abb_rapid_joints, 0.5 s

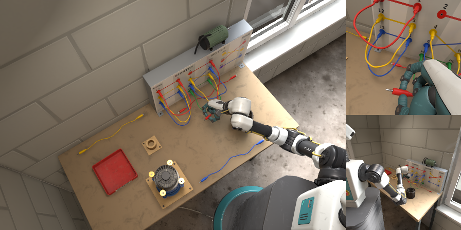R joints 11 26 116 19 -88 59, 492 -326 147, 19 38 -90, 76 -64 -11, 0, tips 17 35 106, 23 55 108, 6 45 62, -10 43 56, -22 42 51. Torso joints 422. Base. Camera 414 201 1418, 18 -35 -92, -94 -35 -5
MoveAbsJ [11.1,26.3,116.3,18.8,-87.6,59.3], vmax, fine, tool0;
g_MoveTo 0.2;
Set_thumb [17.0,34.8,106.2];
Set_index [22.8,54.9,107.8];
Set_middle [6.3,45.1,62.4];
Set_ring [-10.0,43.1,55.8];
Set_little [-22.0,41.8,50.9];
Set_torso [422.3];
Set_base [0.0,0.0,0.0];

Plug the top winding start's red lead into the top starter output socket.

MoveAbsJ [19.7,29.5,111.5,22.3,-95.7,90.7], vmax, fine, tool0;
g_MoveTo 0.0;
Set_thumb [18.8,45.2,100.6];
Set_index [20.7,44.3,100.9];
Set_middle [6.4,45.2,62.2];
Set_ring [-10.1,43.6,55.6];
Set_little [-21.4,41.8,51.4];
Set_base [0.0,-0.1,0.0];
